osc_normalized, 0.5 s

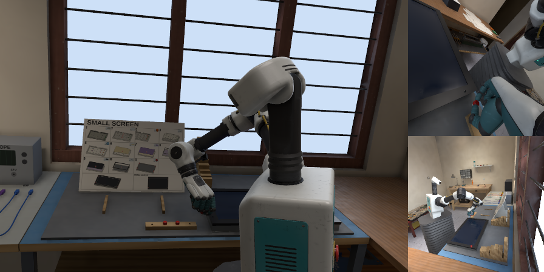R 330 -372 876, -1 1 -100, -93 38 2, 2, tips 18 34 106, 18 58 107, 7 44 63, -10 41 57, -21 41 51. Base. Camera -15 669 1433, 32 -91 -25, -93 -35 8

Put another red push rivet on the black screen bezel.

[-0.152, -0.102, -0.015, 0.021, 0.026, -0.155, 1.00, 0.000, 0.000, 0.000, 0.000, 0.000, 0.000, 0.000, 0.006, -0.006, 0.000, 0.000, 0.000, -0.002, 0.006, -0.005, 0.000, 0.000, 0.000]
